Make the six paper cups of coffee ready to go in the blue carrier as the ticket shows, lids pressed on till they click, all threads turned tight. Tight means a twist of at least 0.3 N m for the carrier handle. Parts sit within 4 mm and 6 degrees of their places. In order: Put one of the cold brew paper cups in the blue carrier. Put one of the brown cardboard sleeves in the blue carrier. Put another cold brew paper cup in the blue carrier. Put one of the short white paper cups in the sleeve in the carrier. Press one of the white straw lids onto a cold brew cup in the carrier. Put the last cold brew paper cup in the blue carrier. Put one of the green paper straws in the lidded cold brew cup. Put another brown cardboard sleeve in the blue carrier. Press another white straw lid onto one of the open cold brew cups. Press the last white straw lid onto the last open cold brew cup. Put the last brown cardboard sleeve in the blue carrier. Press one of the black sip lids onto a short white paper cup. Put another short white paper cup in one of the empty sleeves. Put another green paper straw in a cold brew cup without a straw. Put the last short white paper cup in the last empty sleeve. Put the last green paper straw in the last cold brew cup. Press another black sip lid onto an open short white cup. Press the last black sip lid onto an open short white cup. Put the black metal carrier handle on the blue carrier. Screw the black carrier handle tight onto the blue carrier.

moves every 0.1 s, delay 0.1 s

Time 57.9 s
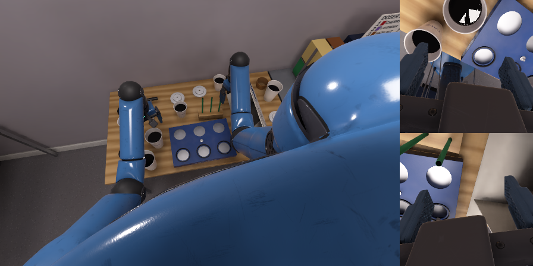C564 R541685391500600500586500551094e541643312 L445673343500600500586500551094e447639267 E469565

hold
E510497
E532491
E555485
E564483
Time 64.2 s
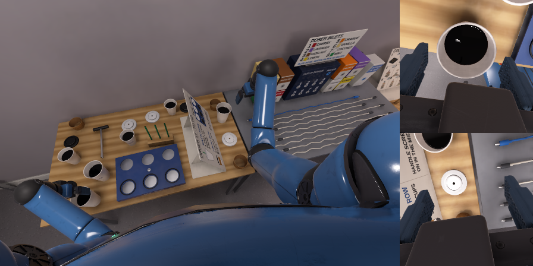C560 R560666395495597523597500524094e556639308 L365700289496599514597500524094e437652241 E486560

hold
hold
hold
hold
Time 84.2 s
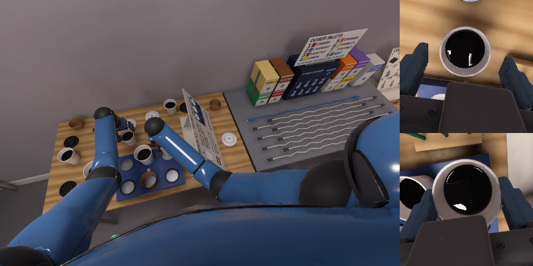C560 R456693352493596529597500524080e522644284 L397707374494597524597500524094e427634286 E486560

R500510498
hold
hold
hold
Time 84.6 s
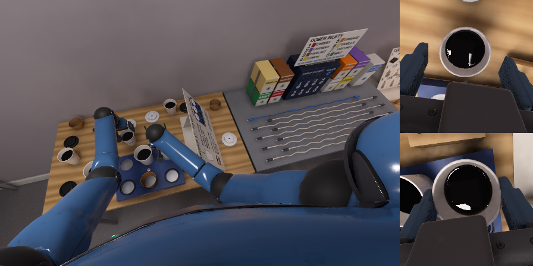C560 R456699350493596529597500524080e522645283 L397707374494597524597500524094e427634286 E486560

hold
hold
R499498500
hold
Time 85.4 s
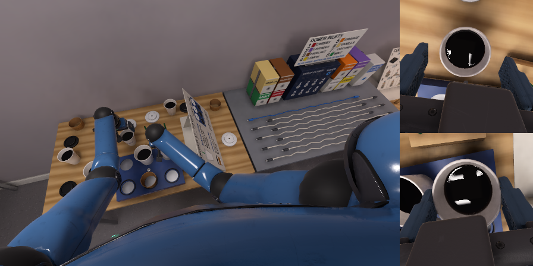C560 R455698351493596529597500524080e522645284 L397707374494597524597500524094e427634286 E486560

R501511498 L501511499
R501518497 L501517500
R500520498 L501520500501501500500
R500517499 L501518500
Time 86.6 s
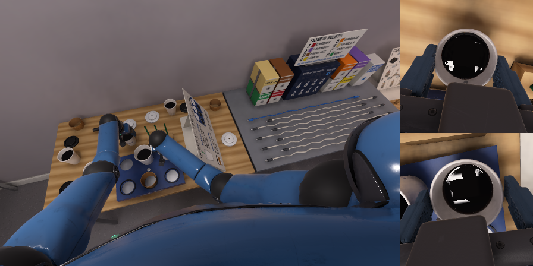C560 R456709350493596529597500524094e522645284 L397718374494597524597500524072e426631290 E486560

R500485500
R502473500500500500482 L501497499
R505463501 L501491499
R509457504 L501484494
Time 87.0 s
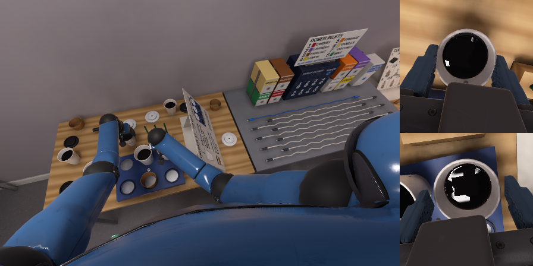C560 R456703350493596529597500524094e523645283 L397718373494597524597500524070e426632289 E486560

R514454506 L502480485
R519453507 L503478473
R522454508 L504476464
R527458509 L506477457
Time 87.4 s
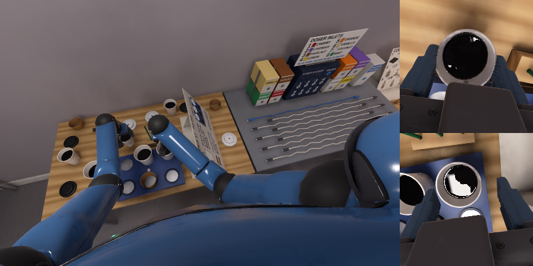C560 R462683352493596529597500524076e525646283 L398710367494597524597500524070e429639278 E486560

R532462511499500499500 L506478454
R538468512 L507481453
R543476514 L509485453
R547485514 L512488453
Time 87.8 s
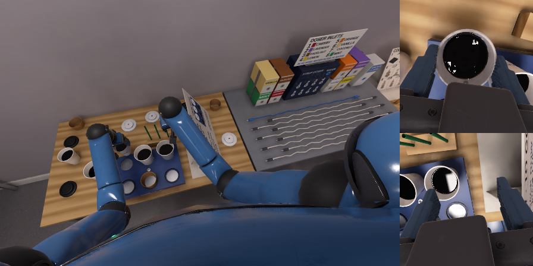C560 R476666357493596528597500525076e527646287 L401700347494597525597500524070e436648259 E486560

R549493514 L517489454
R549501514 L524490457
R548509514499501500500 L531491462
R545518513498501499500 L538492468
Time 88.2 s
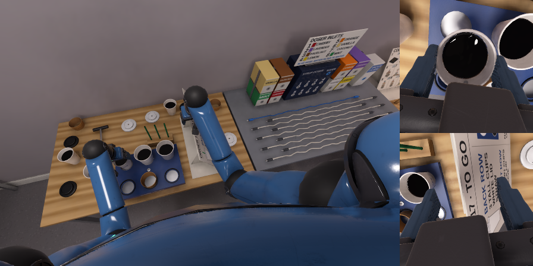C560 R496663363493596528597500525076e535647287 L408695327494597525597500524070e443652240 E486560

R541526512497500499500 L543494474
R537533511496500499500 L543496479
R533537510496500499500 L539499483
R530540508497500498500 L531503488
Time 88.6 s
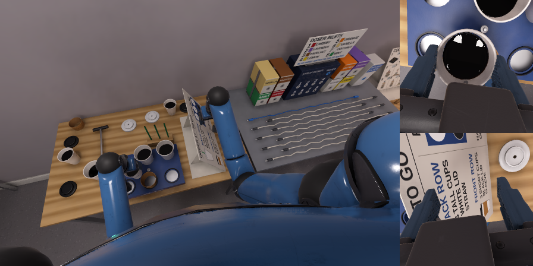C560 R515674369493597523597501524076e542649286 L426692315494597524597500524070e448652225 E486560

R529540508497500498500 L521506493
R529540508496500499500 L512505497
R529541508496500499500 L504503498
R528541509496500498500 L501501500500500499500
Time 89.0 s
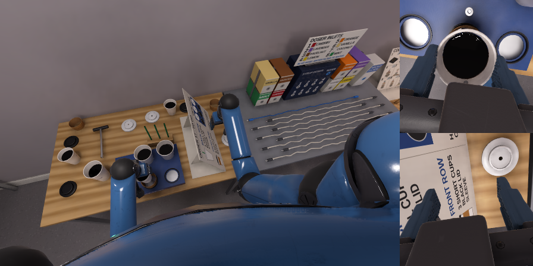C560 R528692372495598517597501525076e546649285 L436694311494597524597500524070e447651219 E486560

R528541508497500498500
R526542507497501499500
R524542507497501499500
R519537506498500499500
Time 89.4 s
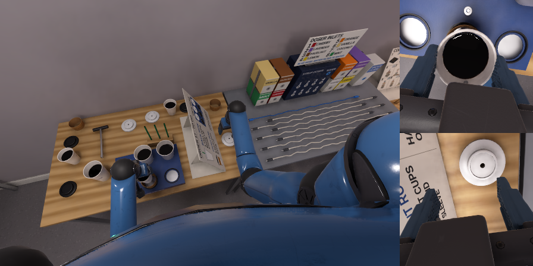C560 R541711375497599511597501524076e548648290 L436694311495597524597499524070e447651218 E486560

R512529504499500499500
R506518501
R502507500
hold
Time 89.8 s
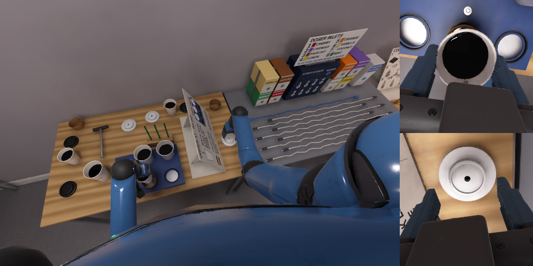C560 R547724377498600508597500524076e549646295 L436694311495597524597499524070e447651218 E486560

hold
R500507500 L500510500500500501500
R500515501499499500500 L500521500
R500519501 L500528500
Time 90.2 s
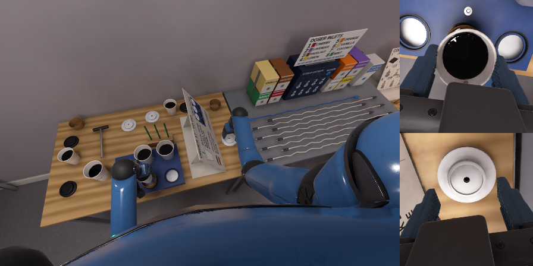C560 R547726377498600508597500524076e550646296 L436696311494597524597500524070e447651218 E486560

R499519501 L499531500
R499516499 L499531500
R500510500500500500476 L500528499
R500505500 L500520499
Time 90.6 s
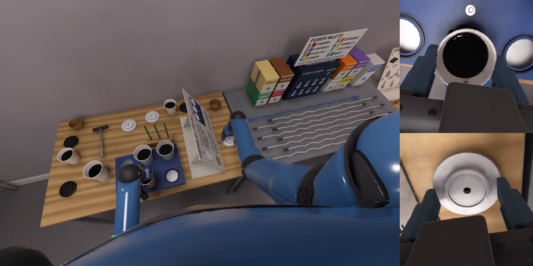C560 R547734377498600507597500525076e549644299 L436710311494597524597500524070e447651217 E486560

L500512499500500500519
L500505500
hold
L501501500
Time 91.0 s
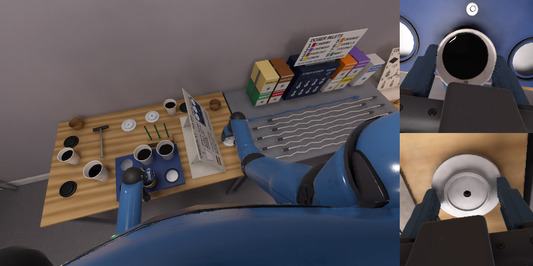C560 R547736378498600507597500525076e549643301 L436716311494597524597500524070e447651218 E486560

hold
hold
R500498500 L500498500
R499490499 L500490499
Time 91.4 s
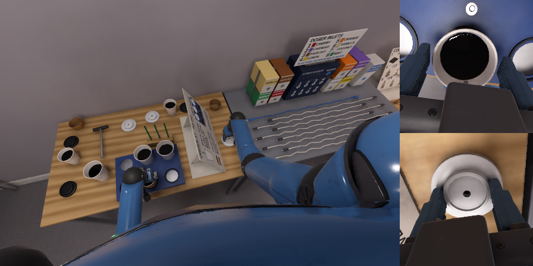C560 R546736378498600507597500525058e549643301 L436717311494597524597500524089e447651218 E486560

R496478499501500500500 L498482499500500500505
R490466498 L489481501
R483457497502500500500 L477484503499500500500
R478453497502500500500 L463488505498499500500
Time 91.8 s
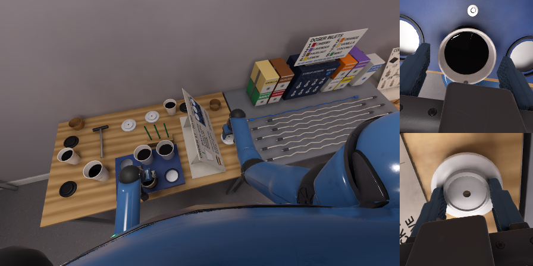C560 R544726377498600508597500525058e549646295 L434710311494597524597500524094e448651218 E486560

R476453497502500501500 L452490507498500500500
R475454498502500501500 L447491508498500499500
R474455498502500501500 L446491508497500500500
R473455497503499501500 L446490508497500500500
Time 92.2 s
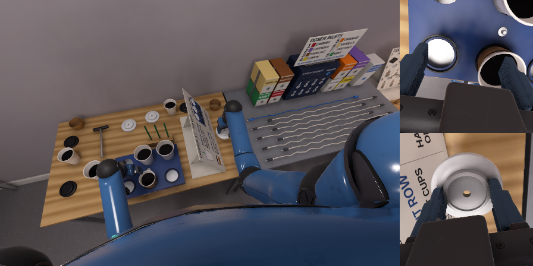C560 R534706376497599512597500525058e546648289 L415706314495598522597500524094e449652228 E486560

R472455496503499501500 L447490507
R471455496502500501500 L447490507498499500500
R469456497503500501500 L447490507497499500500
R468458497503500501500 L448490507497500500500
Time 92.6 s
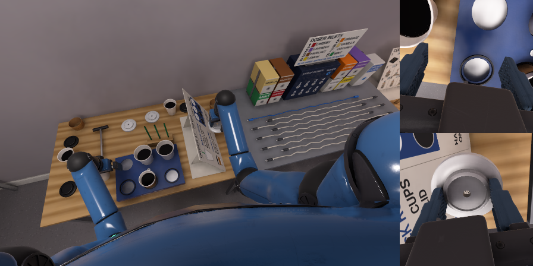C560 R522686374496598517597500525058e543648289 L391701318496598518597500524094e440652242 E486560

R466459497503500501500 L452492507
R463462496503500501500 L464498505498500501500
R460467495503499502500 L478503503
R457476492503499501500 L490503501
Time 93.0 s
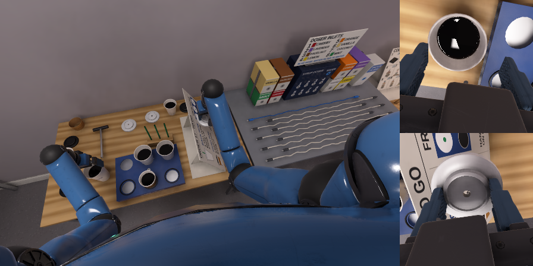C560 R507668373495597522597499525058e537645293 L371699320496599515597500524094e428649253 E486560

R454485488502500501500
R452496484500500501500
R452505483498500500500
R453513481496500499500
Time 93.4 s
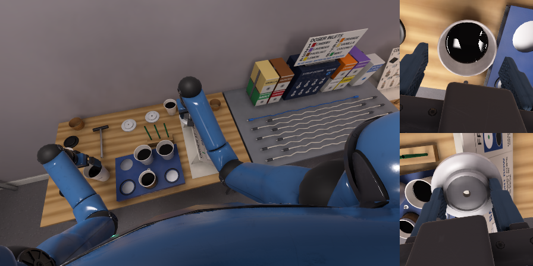C560 R487661368494597525597500525058e528643295 L368700321496599514597501524094e426648255 E486560

R455518480496500499500
R458522479496500500500
R459524480496500500500
R461526480496500500500
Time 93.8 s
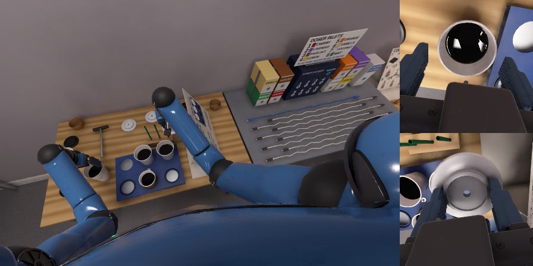C560 R467669359496598519597499525058e520641294 L368700321495599514597501524094e427648255 E486560

R461528480496500500500
R462530481496500499500
R462531482496500499500
R463532483496500500500
